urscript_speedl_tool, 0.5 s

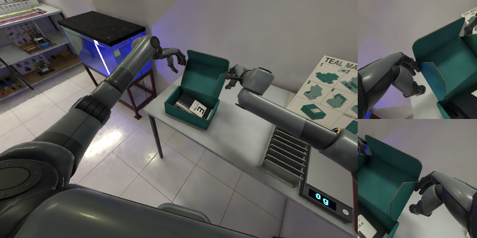R 239 414 543, -18 90 39, 32 -33 89, 41, tips 17 18 124, 26 75 125, 6 75 124, -15 76 121. L 3 414 670, 43 90 4, -62 33 -72, 41, tips 17 -18 123, 26 -76 125, 6 -75 124, -15 -75 121. Base. Camera 1378, 0 79 61, 100 0 0

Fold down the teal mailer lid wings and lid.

speedl(in_tool([-0.030, 0.019, 0.075, -0.40, -0.07, -0.15]), a=5) # right
rq_move(144) # right
set_thumb([0.000, 0.000, 0.000]) # right
set_index([0.000, 0.000, 0.000]) # right
set_middle([0.000, 0.000, 0.000]) # right
set_ring([0.000, 0.000, 0.000]) # right
speedl(in_tool([-0.032, -0.019, 0.073, 0.38, -0.09, 0.16]), a=5) # left
rq_move(145) # left
set_thumb([0.000, 0.000, 0.000]) # left
set_index([0.001, 0.004, 0.000]) # left
set_middle([0.000, 0.000, 0.000]) # left
set_ring([0.000, 0.000, 0.000]) # left
set_base([0.000, 0.000, 0.000])
